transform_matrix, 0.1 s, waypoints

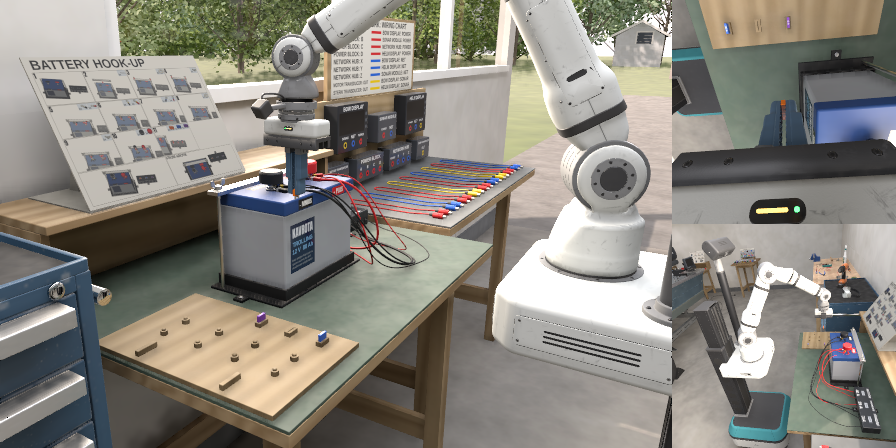R 533 194 248, 1 1 -100, 100 1 1, 4. Base. Camera -48 1008 487, 50 -82 -30, -85 -52 1
matrix: -0.006 1.000 0.006 0.533 1.000 0.006 0.008 0.194 0.008 0.006 -1.000 0.248; gripper: 0.004
base: 0.000 0.000 0.000

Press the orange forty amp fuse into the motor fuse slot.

matrix: -0.006 1.000 0.002 0.573 1.000 0.006 0.001 0.119 0.001 0.002 -1.000 0.289; gripper: 0.000
